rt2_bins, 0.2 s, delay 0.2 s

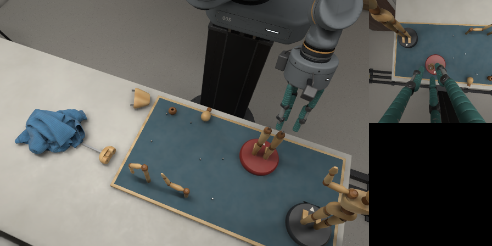R 361 221 257, 28 8 -96, 70 -70 15, 35. Base. Camera 798 92 891, -46 -17 -87, -37 93 1

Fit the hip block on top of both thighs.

0 128 128 128 128 128 128 184 128 97 128
